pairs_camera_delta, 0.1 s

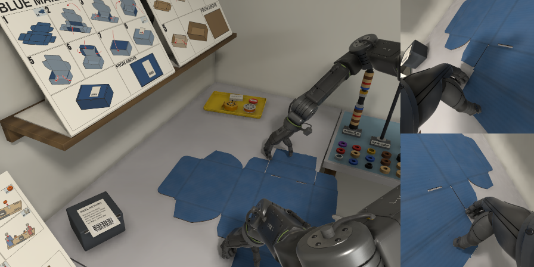R 294 80 1223, 20 83 52, -98 15 14, 60, tips 13 3 105, 18 75 105, 4 75 105, -10 76 102, -24 77 91. L 114 317 853, 14 90 42, 73 19 -66, 60, tips 12 -3 105, 17 -76 105, 4 -76 105, -10 -76 102, -24 -77 91. Base. Camera 1507, 0 -84 -54

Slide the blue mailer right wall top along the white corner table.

R: position x=+0 y=-3 z=-3 rotation rx=+0.0 ry=+0.1 rz=-0.2 grip=-1 thumb thumb_x=+0 thumb_y=+0 thumb_z=+0 index index_x=+0 index_y=+1 index_z=+1 middle middle_x=+0 middle_y=+1 middle_z=+0 ring ring_x=+0 ring_y=+0 ring_z=+0 little little_x=+0 little_y=+0 little_z=+0 | L: position x=+0 y=-3 z=-3 rotation rx=-0.5 ry=+0.3 rz=-0.5 grip=-1 thumb thumb_x=+1 thumb_y=+0 thumb_z=+0 index index_x=+0 index_y=+0 index_z=+0 middle middle_x=-1 middle_y=+0 middle_z=+0 ring ring_x=+0 ring_y=+0 ring_z=+0 little little_x=+0 little_y=+0 little_z=+0
